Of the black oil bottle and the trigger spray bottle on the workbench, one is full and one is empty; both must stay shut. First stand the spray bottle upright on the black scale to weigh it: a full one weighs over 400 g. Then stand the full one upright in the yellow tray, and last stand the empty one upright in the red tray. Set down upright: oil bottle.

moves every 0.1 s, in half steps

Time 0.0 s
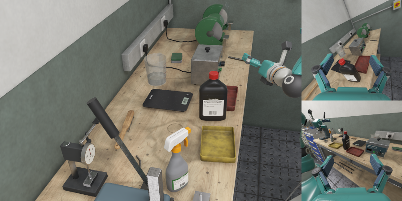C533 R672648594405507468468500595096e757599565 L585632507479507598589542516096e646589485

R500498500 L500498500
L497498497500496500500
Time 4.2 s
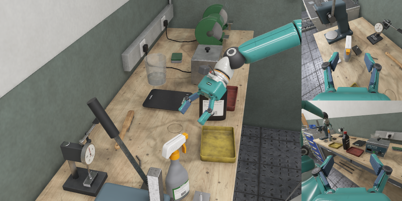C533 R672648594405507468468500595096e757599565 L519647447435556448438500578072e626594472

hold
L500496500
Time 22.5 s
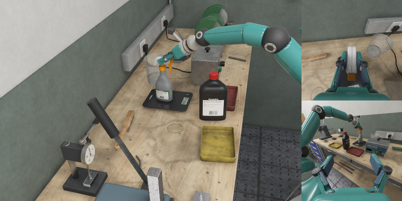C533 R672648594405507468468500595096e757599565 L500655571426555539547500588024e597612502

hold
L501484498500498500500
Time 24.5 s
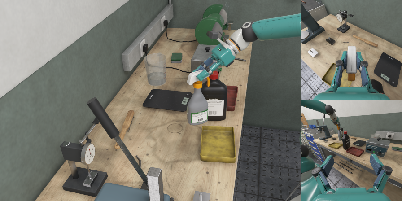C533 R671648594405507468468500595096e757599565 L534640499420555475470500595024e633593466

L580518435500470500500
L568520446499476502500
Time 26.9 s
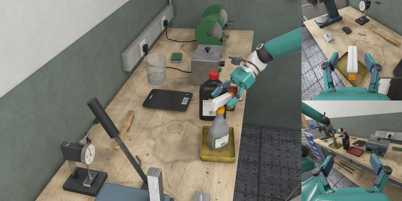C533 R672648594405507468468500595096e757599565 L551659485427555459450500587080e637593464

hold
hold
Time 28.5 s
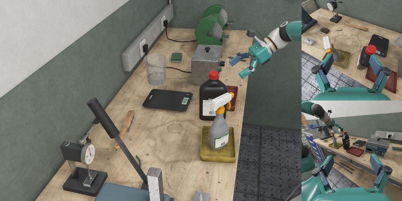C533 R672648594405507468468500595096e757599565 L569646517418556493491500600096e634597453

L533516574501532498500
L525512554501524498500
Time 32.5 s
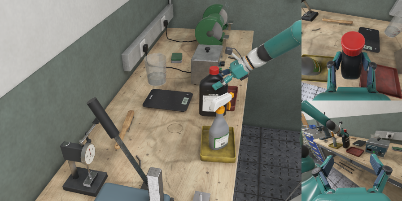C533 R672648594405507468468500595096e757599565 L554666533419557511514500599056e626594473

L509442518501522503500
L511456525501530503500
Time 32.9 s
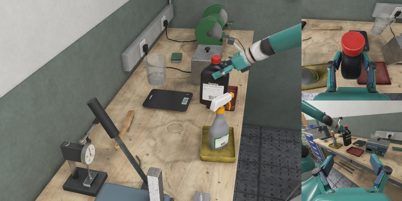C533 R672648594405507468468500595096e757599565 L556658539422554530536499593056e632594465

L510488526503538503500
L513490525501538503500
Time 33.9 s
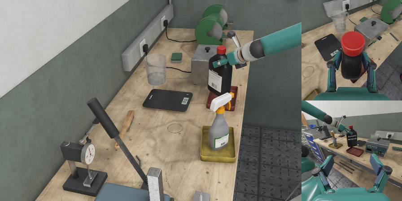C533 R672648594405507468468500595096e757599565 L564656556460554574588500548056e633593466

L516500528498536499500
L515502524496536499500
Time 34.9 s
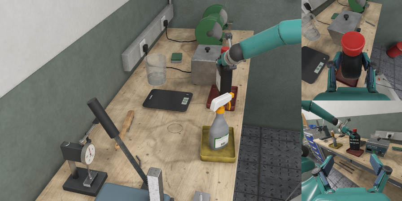C533 R672648594405507468468500595096e757599565 L570663567498557582600500503056e620596477

hold
hold
L500510500
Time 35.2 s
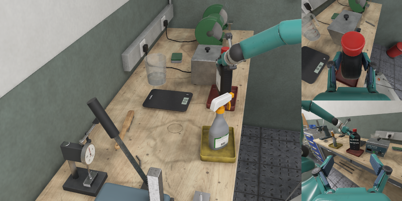C533 R672648594405507468468500595096e757599565 L570662567497557582600500503056e620596477

L500522500
L501528498
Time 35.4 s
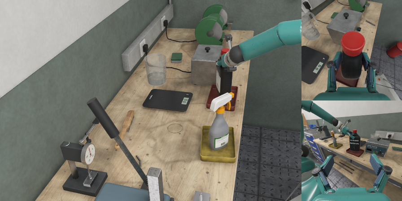C533 R672648594405507468468500595096e757599565 L570665567497557582600500503056e619596477

L501528498
L501526498
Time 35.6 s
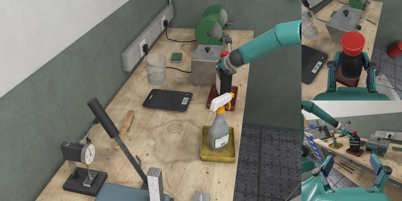C533 R672648594405507468468500595096e757599565 L570669567497557582600500503056e617597478

L500520500
L500514500
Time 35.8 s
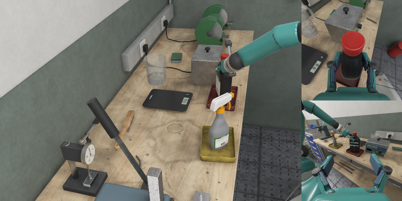C533 R672648594405507468468500595096e757599565 L570671567497557582600500503056e616597479

L501508498500500500540
L501502498
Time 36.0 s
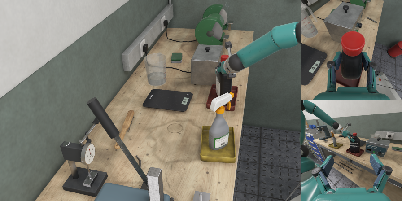C533 R672648594405507468468500595096e757599565 L570672567497557582600500503056e615597479

hold
hold
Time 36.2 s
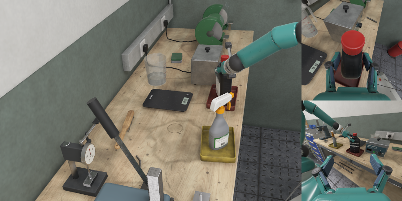C533 R672648594405507468468500595096e757599565 L570673567497557582600500503063e615597479

hold
hold
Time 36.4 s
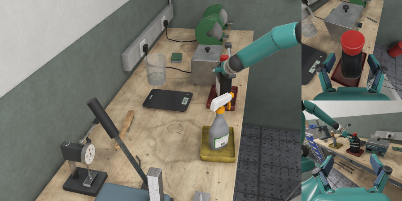C533 R672648594405507468468500595096e757599565 L570673567497557582600500503094e615597479

hold
hold
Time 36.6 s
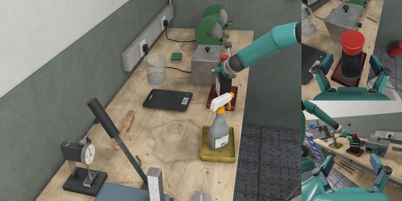C533 R672648594405507468468500595096e757599565 L570673567497557582600500503096e615597479

hold
hold
hold
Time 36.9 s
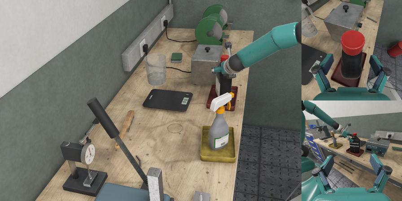C533 R672648594405507468468500595096e757599565 L570673567497557582600500503096e615597479

L501488492
L501474484
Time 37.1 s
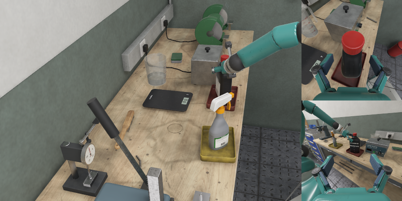C533 R671648595405507468468500595096e757599565 L570671566497557582600500503096e616597479

L503458472
L502446461
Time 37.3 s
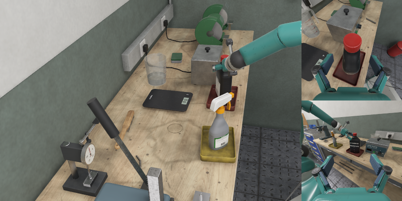C533 R672648594405507468468500595096e757599565 L570666562497557582600500503096e619596477

L503432453
L502424448
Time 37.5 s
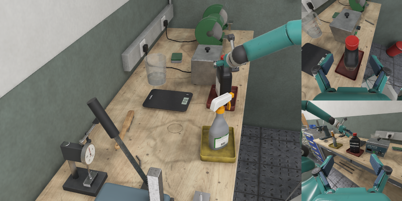C533 R672648594405507468468500595096e757599565 L571658557497557582600500503096e624594473

L501420446
L503422446
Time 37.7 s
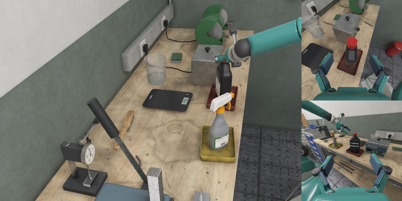C533 R672648594405507468468500595096e757599565 L571652552497557582600500503096e630593470

L503430453
L503442459
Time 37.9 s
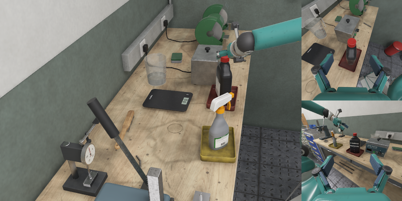C533 R672648594405507468468500595096e757599565 L571643546497557582600500503096e635592468

L501458471
L500472481
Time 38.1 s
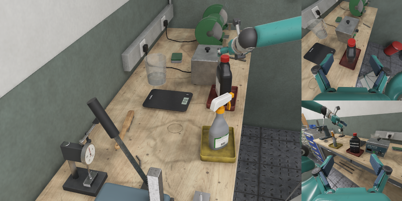C533 R672648594405507468468500595096e757599565 L571640543497557582600500503096e637592467

L499484491
hold
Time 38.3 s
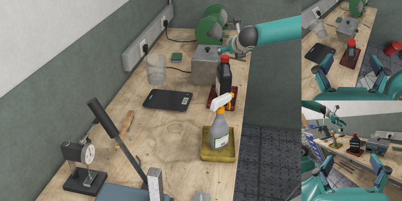C533 R672648594405507468468500595096e757599565 L571638542497557582600500503096e638592467

hold
hold
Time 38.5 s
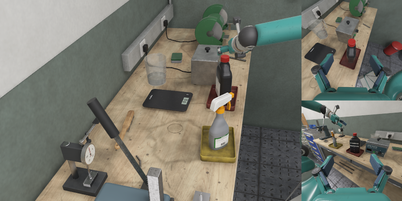C533 R672648594405507468468500595096e757599565 L571638542497557582600500503096e638592467

hold
hold
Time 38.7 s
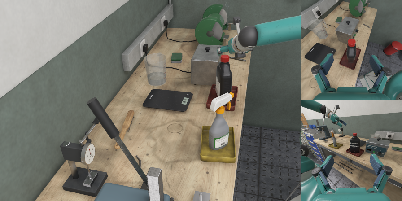C533 R672648594405507468468500595096e757599565 L571638542497557582600500503096e638592467

hold
hold
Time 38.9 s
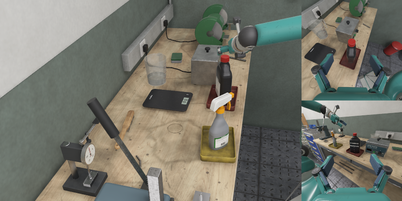C533 R672648594405507468468500595096e757599565 L571638542497557582600500503096e638592467

hold
hold
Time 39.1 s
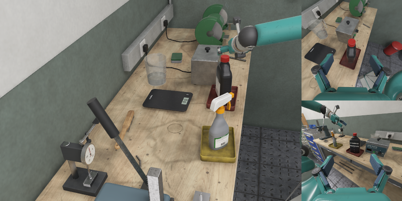C533 R672648594405507468468500595096e757599565 L571638542497557582600500503096e638592467

done
